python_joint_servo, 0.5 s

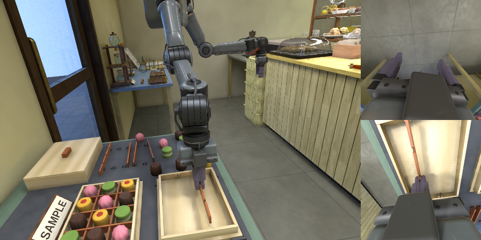R joints 11 29 72 53 12 -80 -11, 185 -789 980, 1 -5 -100, -97 -25 0, 3. L joints 19 2 4 79 2 -98 -6, 541 286 1037, 0 0 -100, 0 -100 0, 94. Torso joints 695. Base. Camera 231 -1260 1369, -16 91 -39, 99 14 -8
right.servo_j([0.184, 0.501, 1.259, 0.923, 0.204, -1.401, -0.185])
right.gripper.move(0.003)
left.servo_j([0.333, 0.028, 0.065, 1.372, 0.036, -1.706, -0.106])
left.gripper.move(0.094)
torso.move(0.695)
base.move(0.000, 0.000, 0.000)

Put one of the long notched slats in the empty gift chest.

right.servo_j([0.194, 0.511, 1.261, 0.876, 0.203, -1.379, -0.178])
right.gripper.move(0.006)
